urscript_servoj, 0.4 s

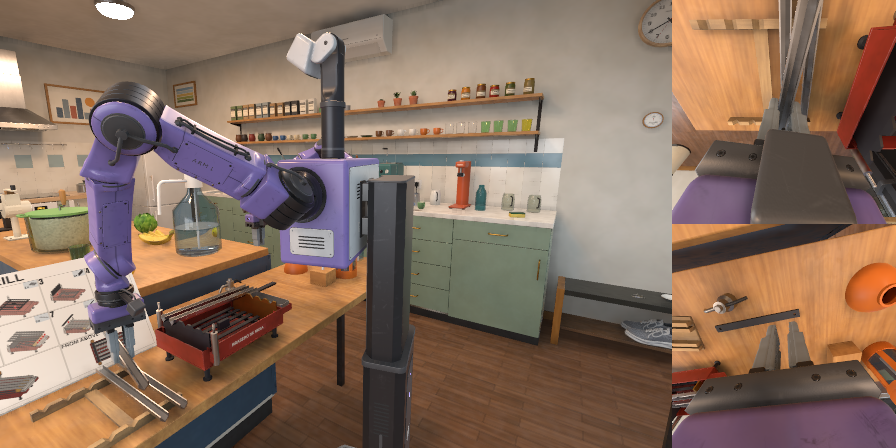R joints 131 51 26 101 94 69 25, 500 -341 184, 0 0 -100, -24 -97 0, 16. L joints 140 42 -2 116 -56 -38 14, 413 373 115, 1 1 -100, -44 -90 -1, 17. Torso joints 836. Base. Camera -256 868 540, 32 -93 -20, -95 -32 -1
servoj([2.2809, 0.8828, 0.4603, 1.7587, 1.6333, 1.1983, 0.4314]) # right
rq_move(211) # right
servoj([2.4478, 0.7387, -0.0346, 2.0164, -0.9855, -0.6633, 0.2450]) # left
rq_move(208) # left
set_torso([0.836])
set_base([0.000, 0.000, 0.0000])

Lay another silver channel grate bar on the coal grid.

servoj([2.2808, 0.8831, 0.4607, 1.7571, 1.6339, 1.1985, 0.4298]) # right
servoj([2.6264, 0.6547, 0.1325, 2.2547, -0.9423, -0.8350, 0.1116]) # left
rq_move(254) # left
set_base([0.000, 0.000, -0.0003])
